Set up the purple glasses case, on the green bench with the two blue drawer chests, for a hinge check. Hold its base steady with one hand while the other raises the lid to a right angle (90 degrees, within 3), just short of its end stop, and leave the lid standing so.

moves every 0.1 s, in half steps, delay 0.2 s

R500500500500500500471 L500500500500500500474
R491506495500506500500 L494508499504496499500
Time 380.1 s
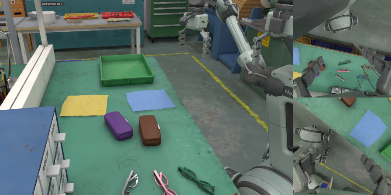C527 R550585512500600500443500582116e598553576 L595571431500600500557500418116e661532382

R476514485500516500500 L482520498511488495500
R459524473500528500500 L469534494519480492500
R446532465500536500500 L459546493528476489500
R435536459500544500500e454482464 L453554490532470488500e471534460
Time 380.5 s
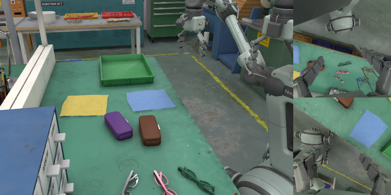C527 R543589508500600500457500590090e596550572 L590577431504599511566506425098e658534379

R427540454500550502500 L447560489536466486500e473538458
R425544452500552502500e445486453 L443562491536466486500
R426544450500552502500e435498456 L445562489536466488500
R423544452498552502500e431506457 L445562491536464488500
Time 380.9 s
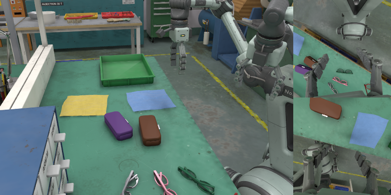C527 R527598498500600501494499600087e585546562 L578590429507592539584515448090e651543370

R423542452498552502500e431510455 L445562491536464486500
R424544450498552502500e434514451 L443562491536464486500
R424544450498552502500e436518448 L441560489536464486500
R423544452498552502500e436524448 L443560489538464487500
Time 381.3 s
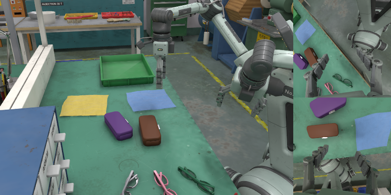C527 R510608487501600501533499594087e569547551 L565604426502577564596516478090e645555361

R423542452498552502500e434532449 L443560489536464488500
R423542452500552502500e438534446 L443562489536464488500
R423544452499552504500e441540442 L443562489536464486500
R427542453499550504500e447544443 L448564493532470488500
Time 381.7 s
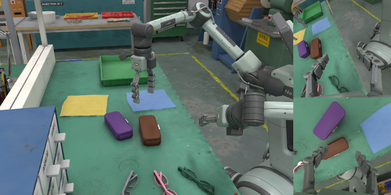C527 R496616477501600501564499577087e555553537 L554616424491559580599510505090e641570352

R433538457498546502500e457536440 L459568507523478493500
R444532465498538502500e469522442 L476562515513486496500
R457524472500530502500e480516453 L490550519504494499500
R474512483500518502500 L496532516
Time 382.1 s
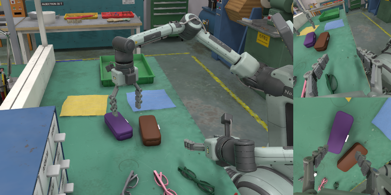C527 R480626467501600501587499549087e545561523 L545632425479544587597499524090e637584349

R489504493498506502500
hold
R500498500500500502500
R500500500
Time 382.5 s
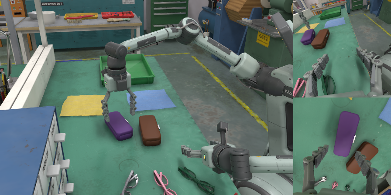C527 R478626466500600500590500544087e543563519 L544635427479544587597500524090e636586349

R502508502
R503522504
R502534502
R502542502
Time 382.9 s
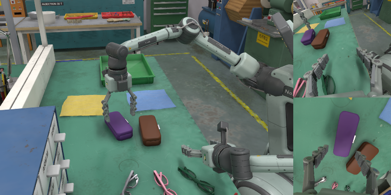C527 R478629466500600500590500544087e543563520 L544635427479544587597500524090e636586349

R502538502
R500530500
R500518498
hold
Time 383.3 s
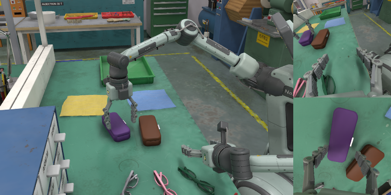C527 R478636466499600500590501544087e542565521 L544635427479544587597500524090e636586349

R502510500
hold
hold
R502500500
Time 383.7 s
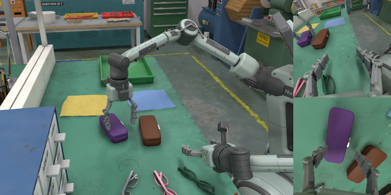C527 R478637466498600499590502543087e542565522 L544635427479544587597500524090e636586349

R502486500
R495480495
R485480488
R480496483
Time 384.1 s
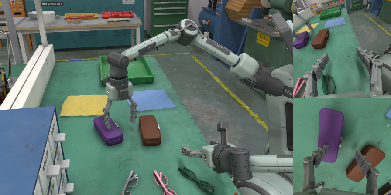C527 R477634465500600500590500544087e542564521 L544635427479544587597500524090e636586349

R480512483
R487520488
R495522495
R498516500
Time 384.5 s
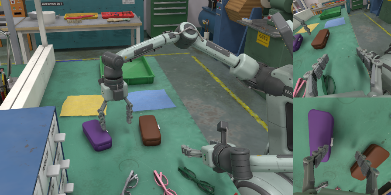C527 R474636462500600500590500544087e540567515 L544635427479544587597500524090e636586349

hold
hold
hold
R504508502
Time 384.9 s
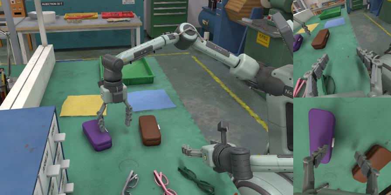C527 R473637462499600500590501544087e540567515 L544635427479544587597500524090e636586349

R502494502
R498480500500500498500
R477480493498498504500
R457490489495498511500
